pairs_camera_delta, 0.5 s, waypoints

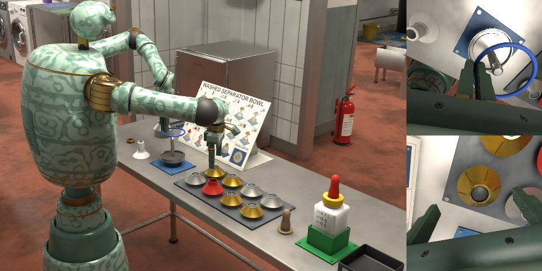R 47 92 1903, -1 92 38, -25 37 -90, 110. L -158 -29 1989, -1 93 38, 86 20 -47, 5. Base. Camera 873, 1 -93 -38

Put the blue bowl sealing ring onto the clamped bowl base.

R: position x=+0 y=+0 z=-1 rotation rx=+0.1 ry=+0.4 rz=+0.7 | L: position x=-6 y=+42 z=+15 grip=-5 | base forward=+0 left=+0 turn_left=+0.0
